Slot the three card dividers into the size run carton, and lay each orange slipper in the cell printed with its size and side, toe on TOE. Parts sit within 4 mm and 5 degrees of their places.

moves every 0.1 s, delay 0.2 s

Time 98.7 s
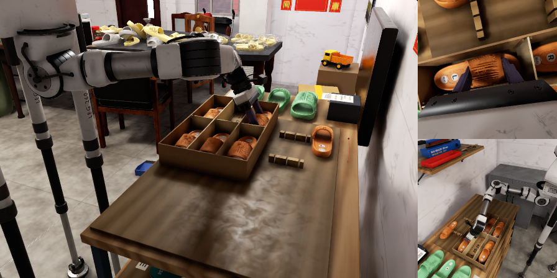C527 R542615504546587481461500408062e493541431

hold
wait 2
R500489500501500501506
R501476500
R508461498
R518457496500499499500
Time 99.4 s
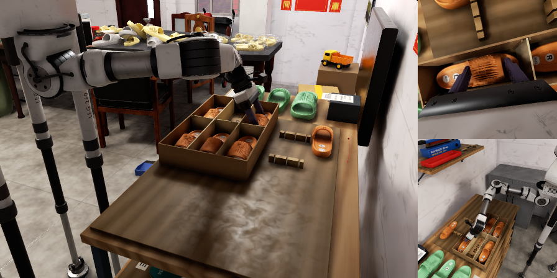C527 R542612504545587482461501408073e493540431

R536466492499499499500
R549480489499498498500
R557492487499498498500
R558497486499497498500
R559500487499497498500
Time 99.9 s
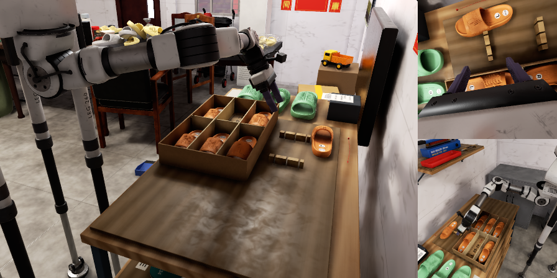C527 R557597501547586482463501407079e491534431

R559502487499497497500
R556505488499497497500
R551509489
R539512492499498498500
R526513495
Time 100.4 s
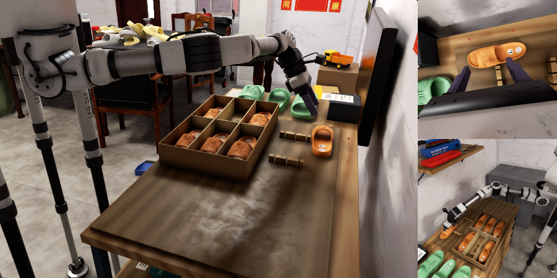C527 R583598495550585482467500406079e493540439

R512509497
hold
hold
hold
hold
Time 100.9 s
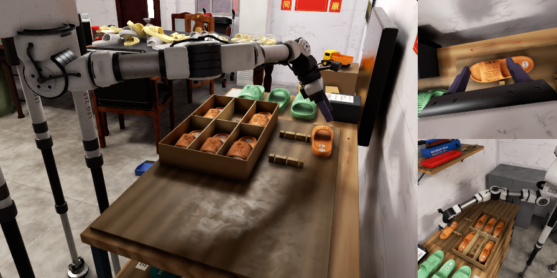C527 R595602492551584483468500405079e494545447

R500515501
R499529501
R499535501
R500529500
R500521500
R500514500
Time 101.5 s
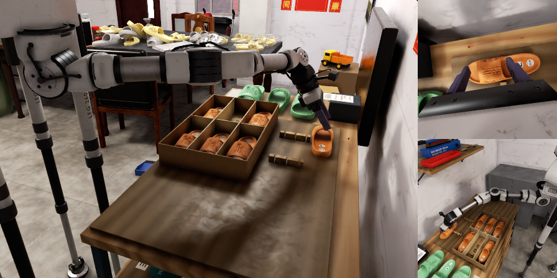C527 R595609492551584483468500405079e495550447

hold
hold
hold
R500500500
hold
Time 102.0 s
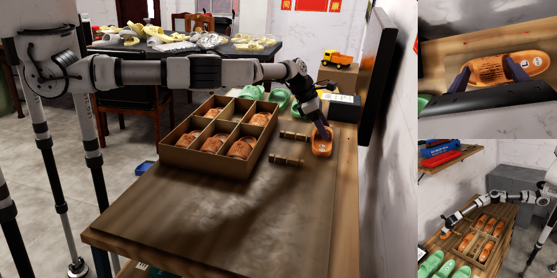C527 R595617492551584483468500405079e495553448

R500500500500500500472
hold
hold
hold
hold
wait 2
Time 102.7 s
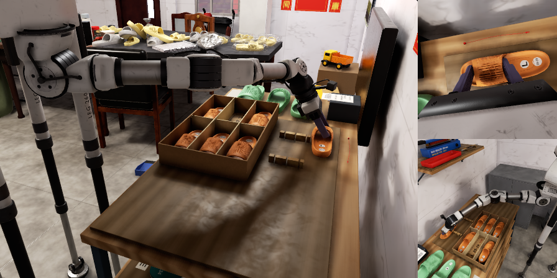C527 R595617492552584483468500405060e495553448

R500501500500500500491
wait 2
R500488500
R500474500500499500500
R499457501500496500500
R495452502500492500500
R488456506500482500500
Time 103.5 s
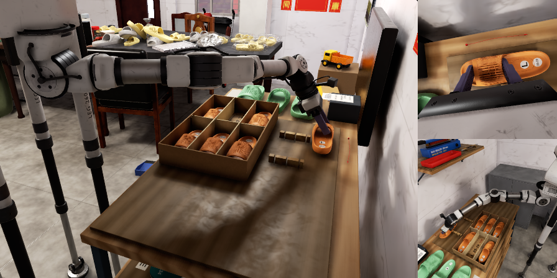C527 R595614493552584483468500405059e495550447

R480468510500472501500
R475480511500466501500
R472487513500465501500
R470493514500465501500
R469497514500464501500
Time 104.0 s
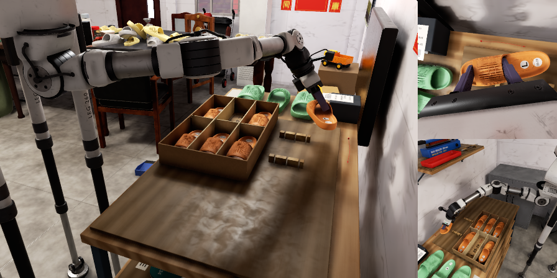C527 R588594496555584502503500400059e492540431

R470500512500464501500
R470501512500464501500
R470501512500465500500
R470501512501465501500
R470501511500465501500
